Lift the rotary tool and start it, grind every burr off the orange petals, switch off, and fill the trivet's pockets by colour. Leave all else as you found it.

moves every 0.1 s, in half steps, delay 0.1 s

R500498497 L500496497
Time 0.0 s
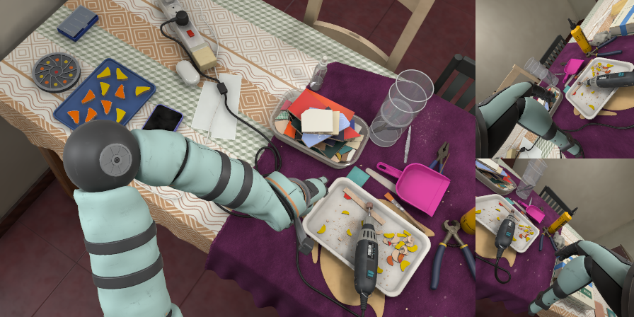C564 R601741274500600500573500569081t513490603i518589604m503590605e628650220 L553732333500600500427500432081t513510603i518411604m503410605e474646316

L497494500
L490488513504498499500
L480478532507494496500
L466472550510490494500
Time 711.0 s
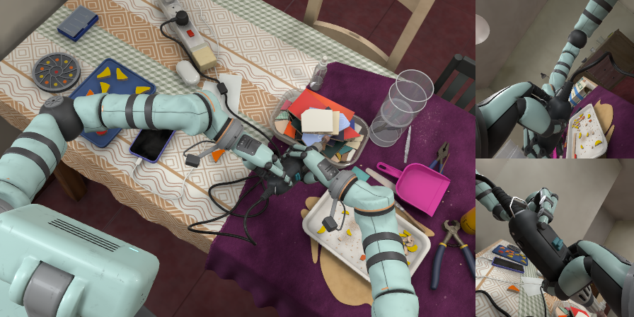C564 R548748364440573533462438568016t512521602i518552606m502548604e577712265 L540737350551581472429558539017t511475604i511428606m505462553e432735379

hold
hold
hold
hold
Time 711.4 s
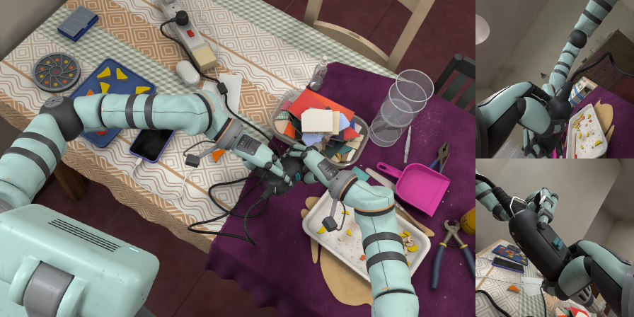C564 R548748364440573533462438568016t512521602i518552606m502548604e577712265 L540737350551581472429558539017t511475604i511428606m505462553e432735379

hold
hold
hold
hold
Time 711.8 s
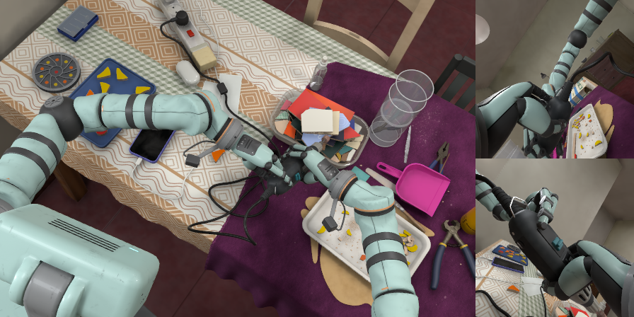C564 R548748364440573533462438568016t512521602i518552606m502548604e577712265 L540737350551581472429558539017t511475604i511428606m505462553e432735379

hold
hold
hold
hold
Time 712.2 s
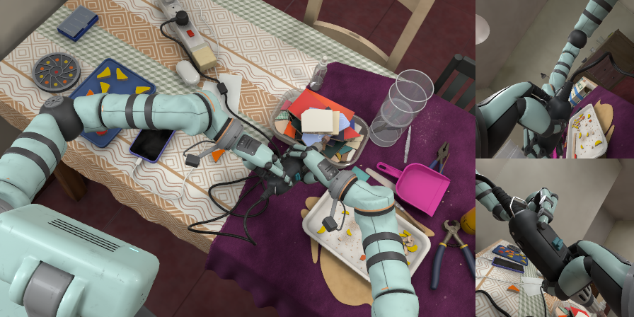C564 R548748364440573533462438568016t512521602i518552606m502548604e577712265 L540737350551581472429558539017t511475604i511428606m505462553e432735379

hold
hold
Rt501501502i500496500m502492497
Rt501510503i500486496m502491495
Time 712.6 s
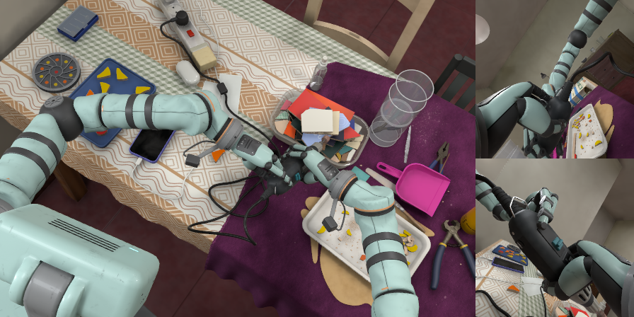C564 R548748364440573533462438568016t512521602i518552606m502548604e577712265 L540737350551581472429558539017t511475604i511428606m505462553e432735379

hold
Rt498515500i499488496m500494496
Rt497518498i498489497m500491494
Rt496519497m501488492
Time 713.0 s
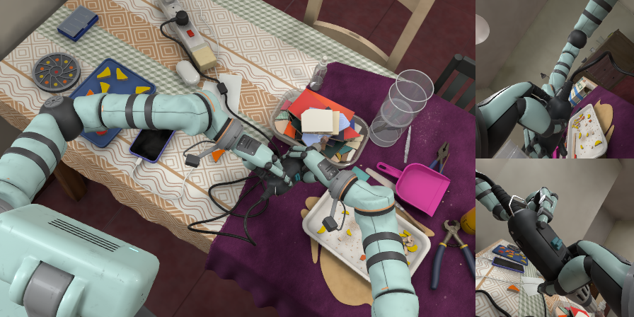C564 R548748364440573533462438568020t512515606i519551606m504543601e577712265 L540737350551581472429558539017t512475604i511428606m505462553e432735379

Rt496519497m502486491
hold
hold
Rt502518498m501498499
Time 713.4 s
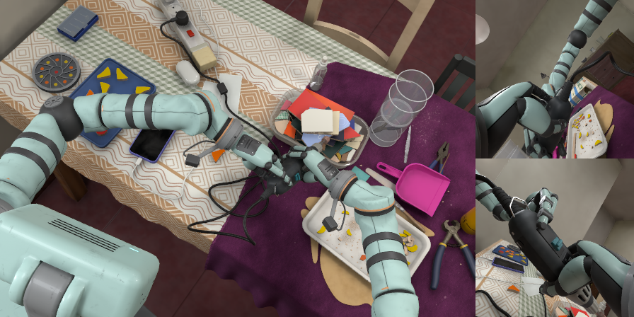C564 R548748363440573533462438568019t510515606i519551606m503541599e577712265 L540737350551581472429558539017t511475604i511428606m505462553e432735379

Rm501496499
Rm501494498
Rt500517498m501491496
Rt499518498m500489494
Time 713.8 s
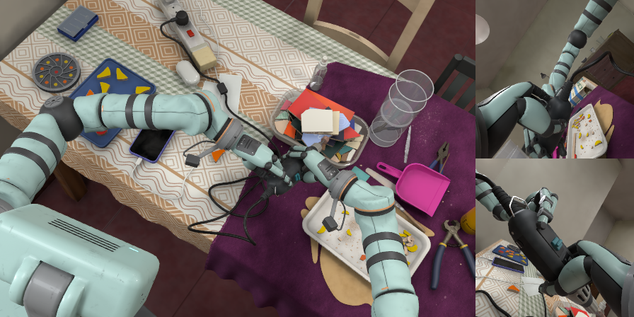C564 R548748364440573533462438568019t511515606i519552606m503542601e577712265 L540737350551581472429558539017t511475604i511428606m505462553e432735379

Rt498518498m500487491
hold
R502496499
Rt501518498m499498498
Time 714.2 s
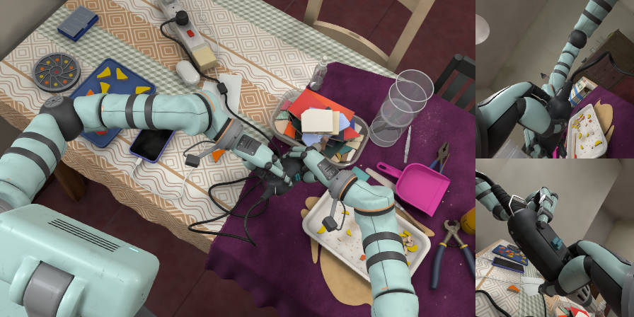C564 R548748364440573533462438568019t511515606i519551606m505541600e577712265 L540737350551581472429558539017t512475604i511428606m505462553e432735379

Rt500518498m499496497
Rt499518498m499494496
Rt498518498m500491495
Rt497518498m502489494
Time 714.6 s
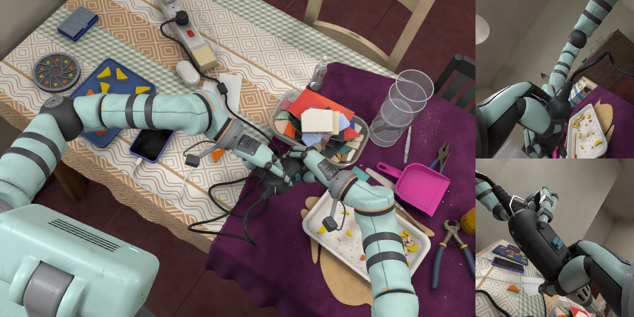C564 R548748363440573533462438568019t511515606i519552606m502542600e577712265 L540737350551581472429558539017t511475604i511428606m505462553e432735379

Rm502487492
hold
hold
hold
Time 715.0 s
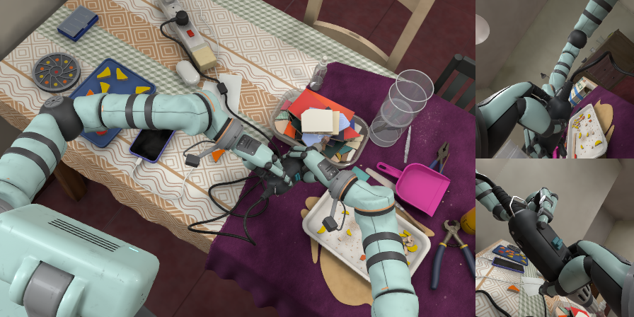C564 R548748364440573533462438568020t510514606i519552606m504541600e577712265 L540737350551581472429558539017t512475604i511428606m505462553e432735379

hold
hold
hold
hold
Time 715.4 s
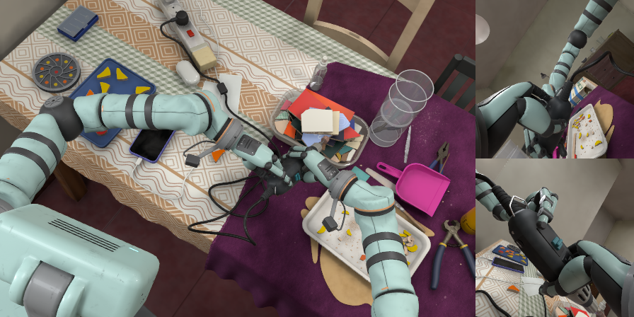C564 R548748364440573533462438568020t510514606i519552606m504541600e577712265 L540737350551581472429558539017t512475604i511428606m505462553e432735379

hold
hold
hold
hold
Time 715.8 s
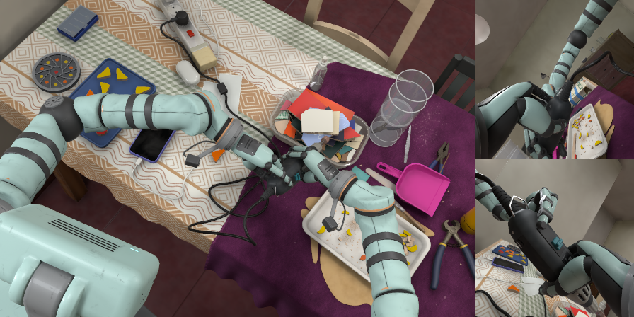C564 R548748364440573533462438568020t510514606i519552606m504541600e577712265 L540737350551581472429558539017t512475604i511428606m505462553e432735379

hold
hold
hold
hold
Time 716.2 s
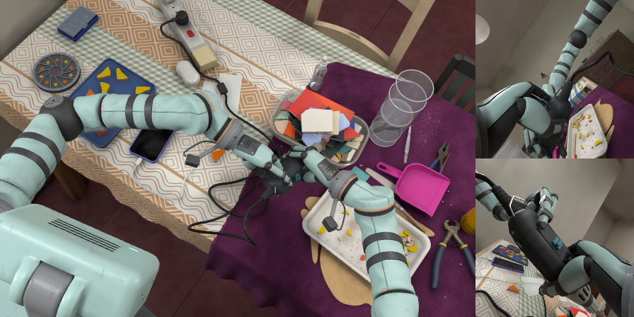C564 R548748364440573533462438568020t510514606i519552606m504541600e577712265 L540737350551581472429558539017t512475604i511428606m505462553e432735379

hold
hold
hold
hold
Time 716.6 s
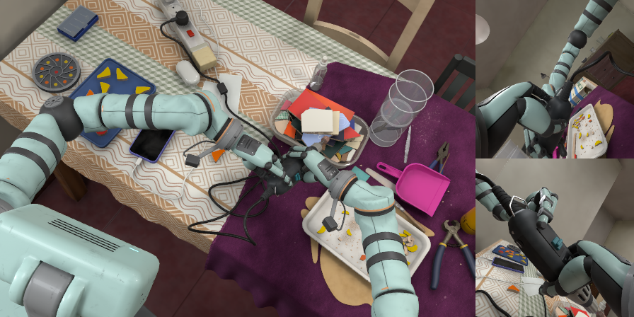C564 R548748364440573533462438568020t510514606i519552606m504541600e577712265 L540737350551581472429558539017t512475604i511428606m505462553e432735379

hold
hold
hold
hold
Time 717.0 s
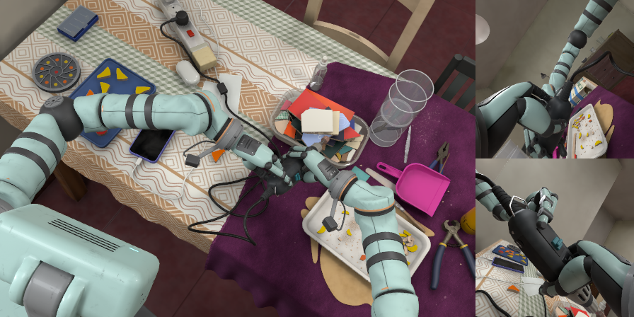C564 R548748364440573533462438568020t510514606i519552606m504541600e577712265 L540737350551581472429558539017t512475604i511428606m505462553e432735379

hold
hold
hold
hold
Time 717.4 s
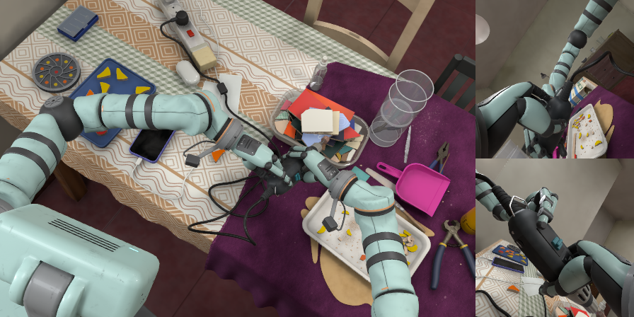C564 R548748364440573533462438568020t510514606i519552606m504541600e577712265 L540737350551581472429558539017t512475604i511428606m505462553e432735379

Rt501511499i499493498m500499499
R500496497
R499494496
R497494497t499510499m500496498
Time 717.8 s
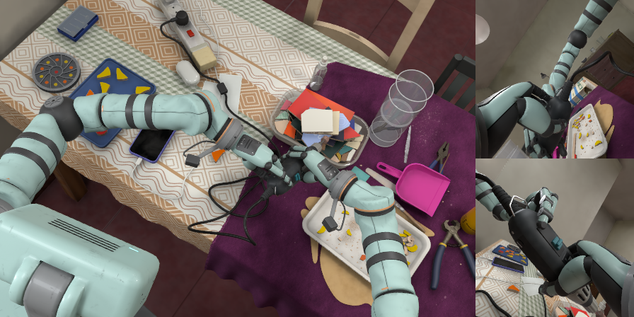C564 R548748363440573533462438568020t511515606i519552606m504543601e577712265 L540737350551581472429558539017t512475604i511428606m505462553e432735379

R496494495t498510499
R496494495t496506500i500496499
R496492495
R498492494
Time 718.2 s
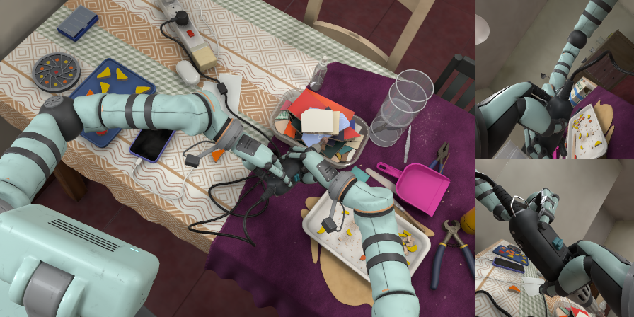C564 R548748363440573533462438568020t510515606i519552606m503542601e577712264 L539737349551581472429558539017t513475604i512428606m505462553e432735379

R498492494
R496494495
R495492494
R495492494
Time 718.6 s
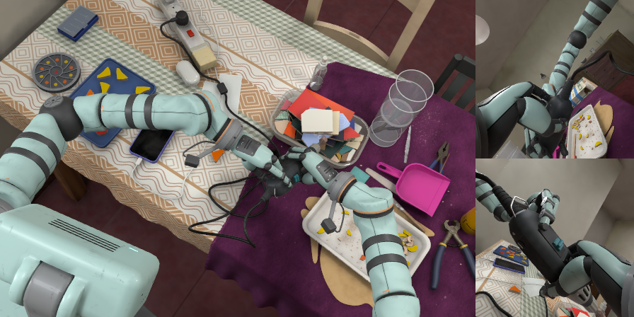C564 R547748362439573532462438568023t507513606i519553606m503543601e578712264 L539737349551581472429559540017t514475604i512428606m505462553e432735379

R496492493
R496492493
R495492494
Lt502471486i502532493
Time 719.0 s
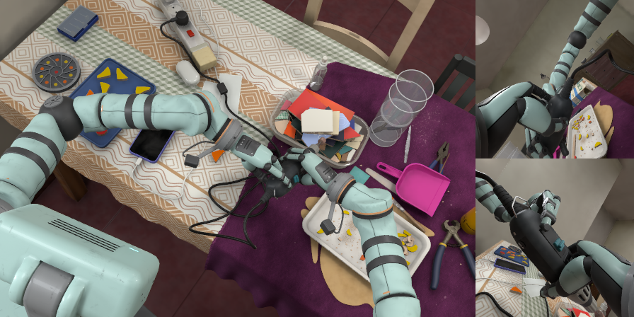C564 R547747362439573532462438568023t507513606i519553606m503543601e578712263 L539737349551581472429559540017t515474604i513427606m505462553e432735379

hold
Rt506508501
hold
hold
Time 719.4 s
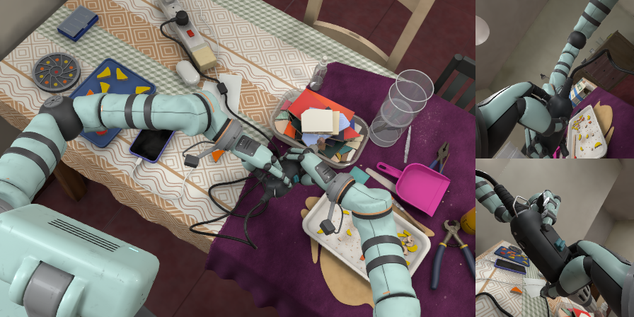C564 R547747362439573532462438569023t507512606i519553606m503543601e578711263 L539737349551581472429559540017t515474604i512427606m505462553e432735379

Rt504508500
R496492495t503505500i500497499
Rm500497498
R495490494 Lt501472487i504532494
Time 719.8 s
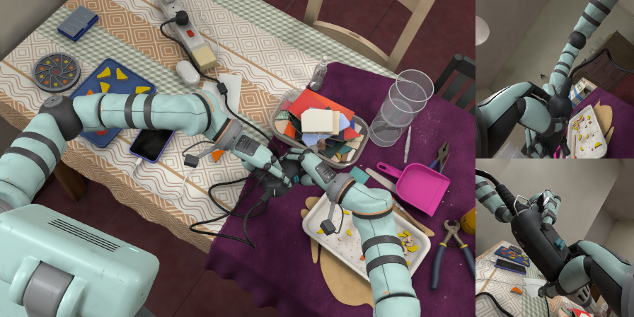C564 R547747361439573532462438568024t509512606i519553606m503543601e578712263 L539737349551581472430559540017t515474604i512427606m505462553e432735379

Rt501505500
R495490494t502505500
R494492492t502504500
R492492494t503504500
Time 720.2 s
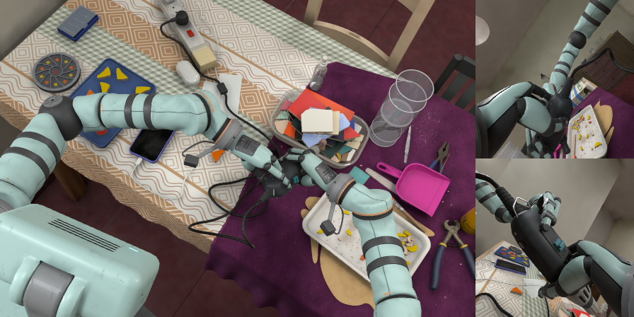C564 R547747361439573532462438568024t509511606i519553606m502543601e578711262 L539737349551581472429559540017t515474604i515427606m505462553e432735379

R492490494t504504501
R492490494t505505501
L500500500500500500500
R493492495
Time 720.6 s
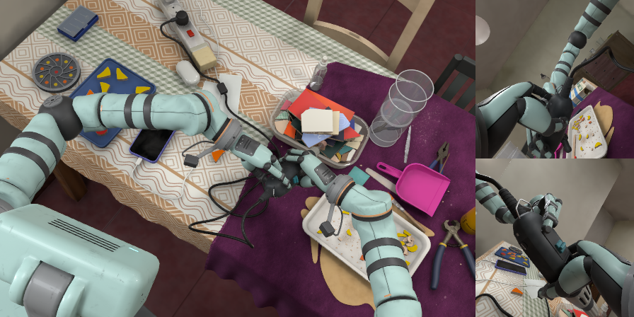C564 R546747360439572532462437568026t509510606i519552606m502543601e578711262 L539736349551581472429559540017t516474604i515427606m505462553e432735379

hold
hold
hold
Rt501507500
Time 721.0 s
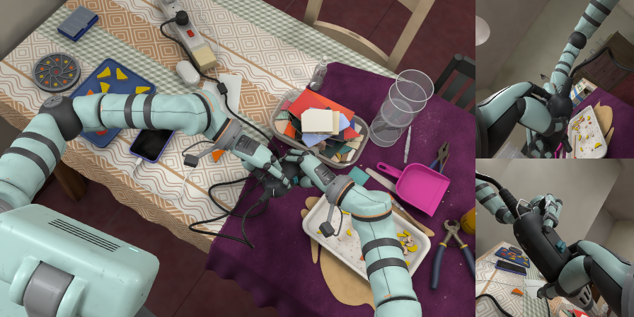C564 R546747360439572532462437568026t510509606i519552606m502543601e578711262 L539736349551581471430559540017t516474604i515427606m505462553e432735379

hold
hold
Rt507497499i498487497m502487490
Rt509509499m502487489
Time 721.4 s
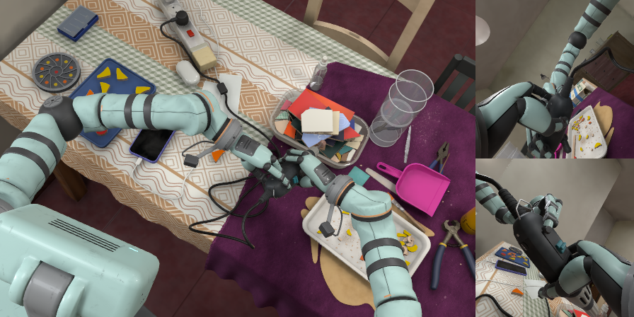C564 R546747360439572532462437568025t509511606i519552606m502543601e578711262 L539737349551581471430559540017t516474604i515427606m505462553e432735379

Rt508512499i499490498m501489492
Rt503516499i500495499m500494495
Rt498513499 L500500503t499472487
Rt495512499i499494498
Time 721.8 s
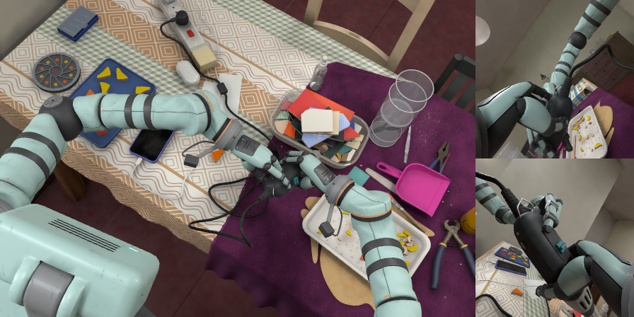C564 R546747360439572532462437568019t514511605i518548606m504537597e578711262 L539736349551581471430559540017t516474604i515427606m505462553e432735379

Rt494511499m500495495
Ri500493497
hold
L498498501
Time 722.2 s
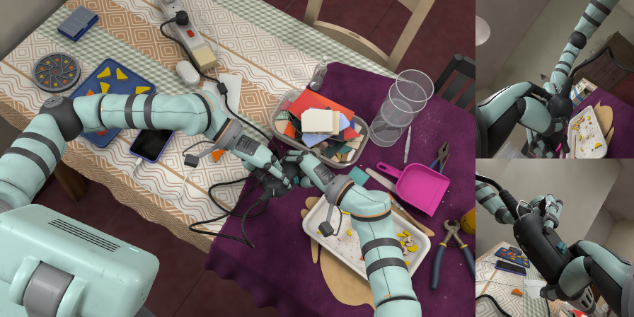C564 R546747360439572532462437568018t507512604i517548605m504538597e578711262 L539737349551581471430559540017t516474604i515427606m505462553e432735379

hold
hold
hold
hold
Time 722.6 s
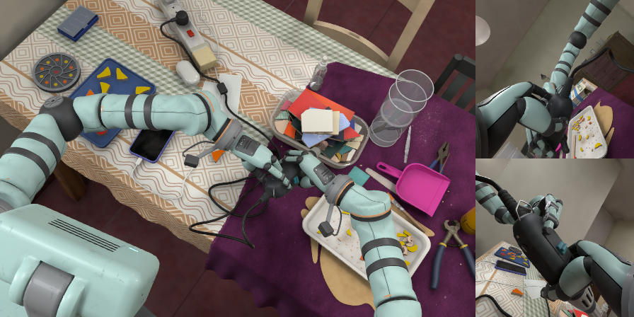C564 R546747360439572532462438568018t506512604i518547605m504538597e578711262 L539737349551581471430559540017t516474604i515427606m505462553e432735379

hold
hold
hold
hold
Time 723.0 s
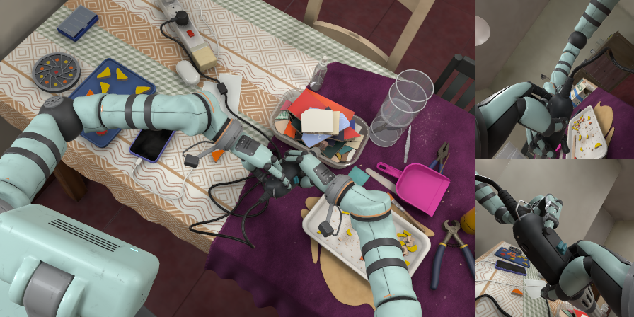C564 R546747360439572532462438568018t506512604i518547605m504538597e578711262 L539737349551581471430559540017t516474604i515427606m505462553e432735379

hold
hold
hold
hold
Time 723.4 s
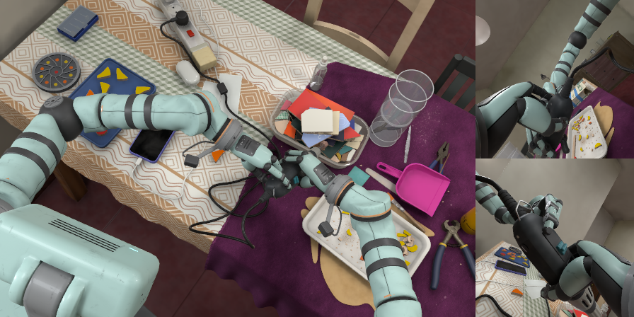C564 R546747360439572532462438568018t506512604i518547605m504538597e578711262 L539737349551581471430559540017t516474604i515427606m505462553e432735379

hold
hold
hold
hold
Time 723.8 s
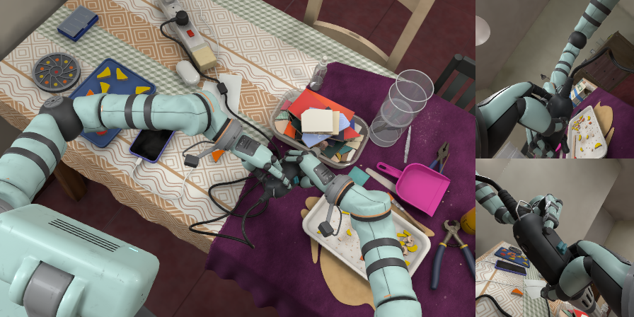C564 R546747360439572532462438568018t506512604i518547605m504538597e578711262 L539737349551581471430559540017t516474604i515427606m505462553e432735379

hold
hold
hold
hold
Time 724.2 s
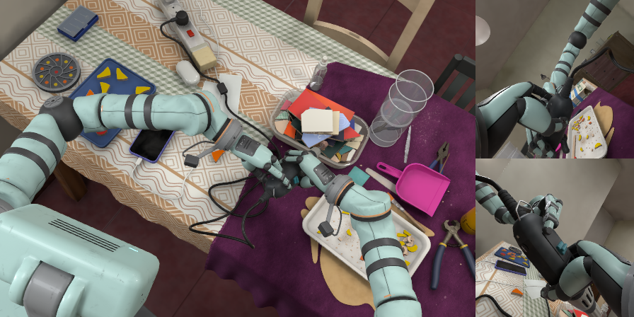C564 R546747360439572532462438568018t506512604i518547605m504538597e578711262 L539737349551581471430559540017t516474604i515427606m505462553e432735379

hold
hold
hold
Rt508513500i499489494m500493491
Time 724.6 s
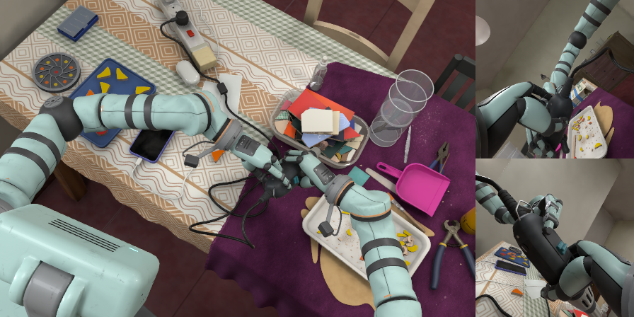C564 R546747360439572532462438568018t506512604i518547605m504538597e578711262 L539737349551581471430559540017t516474604i515427606m505462553e432735379

Rt510518500i498483491m501491490
Rt510518501i498483491
Rt507518500i498484491
Rt504518500m501491492
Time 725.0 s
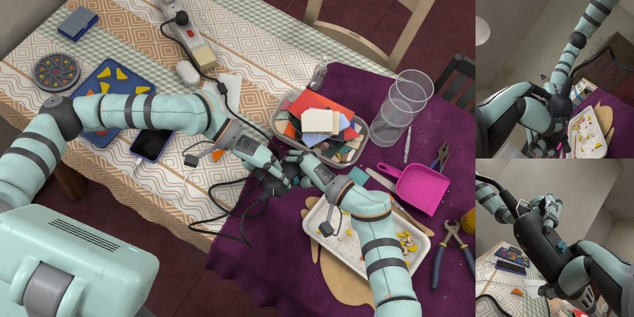C564 R546747360439572532462438568017t511512605i518544602m504538596e578711262 L539736349551581471430559540017t515474604i515427606m505462553e432735379

Rt501519499
Rt499519499i499486493
hold
hold
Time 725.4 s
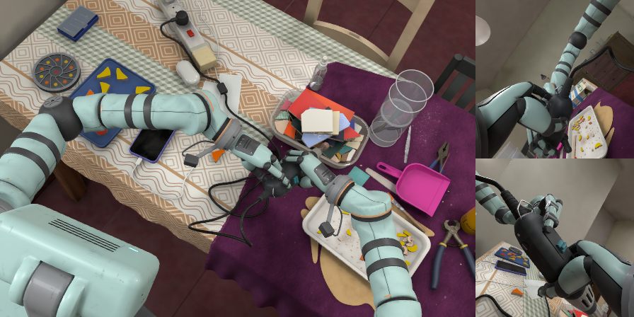C564 R546747360439572532462437568017t509512606i517544602m504538596e578711262 L539736349552581471430559540017t515474604i515427606m505462553e432735379

Lt499473488i501531494
Lt499487495i500515499
Lt501500500i500500501
Lt500501500i500499500
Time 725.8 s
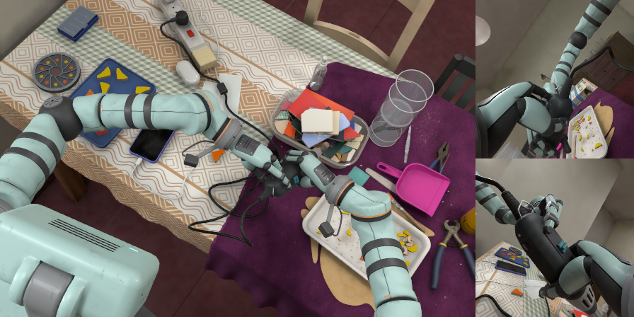C564 R546747360439572533462437568018t508511606i516545602m504538596e578711262 L539736349552581471430559540018t515474604i515426606m505462553e432735379

Lt500502500i500499500
Lt499502500i500499500
Lt499503500i500498500
Lt498515500i499491499m500501504
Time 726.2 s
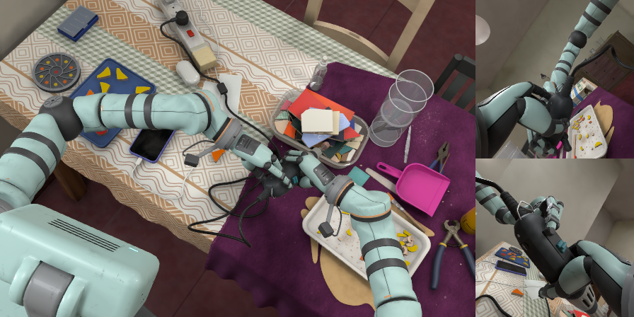C564 R546746360439572532462437568018t508511606i516545602m504538596e578711262 L539737349551581471429559540022t516477604i515424606m505462553e432735379

Lt498528500i499489498m500501506
Lt498523500i499491498m500501506
Lt499513500i499496499m500500505
Li499499500
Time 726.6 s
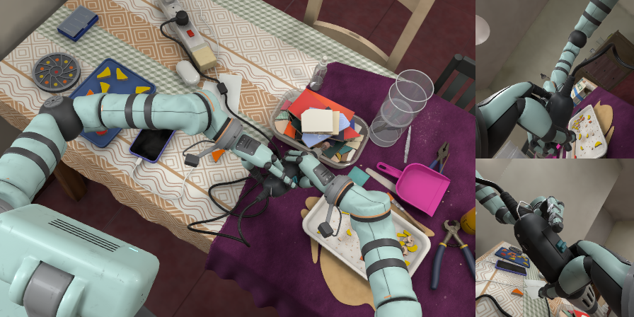C564 R546747360439572533462437568018t509511606i516545602m504538596e578711261 L539737349551581472429559540049t514500605i514413605m505463558e432735379

Li499502500m500500502
Li499503501
Li499503501m500500501
Li500502500
